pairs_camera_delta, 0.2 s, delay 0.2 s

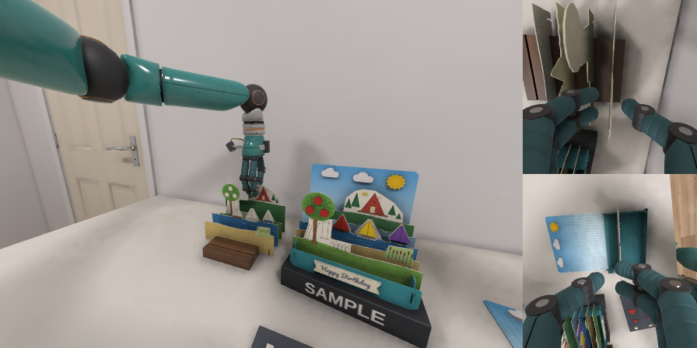R 373 -2 34, 0 98 21, -55 17 -81, 11, tips 0 -14 146, 12 13 147, -12 13 146. L -17 39 500, 2 97 24, 37 -23 90, 24, tips 0 21 145, 12 -20 147, -12 -20 147. Base. Head 38 12. Camera 278, 0 -98 -21

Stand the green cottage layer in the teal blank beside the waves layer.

R: position x=+0 y=+0 z=+0 grip=+1 thumb thumb_x=+0 thumb_y=+0 thumb_z=+0 index index_x=+0 index_y=+0 index_z=+0 middle middle_x=+0 middle_y=-1 middle_z=+0 | L: position x=-1 y=+0 z=+0 grip=-11 thumb thumb_x=+0 thumb_y=-5 thumb_z=+0 index index_x=+0 index_y=+5 index_z=+0 middle middle_x=+0 middle_y=+4 middle_z=+0 | base forward=+0 left=+0 turn_left=+0.0
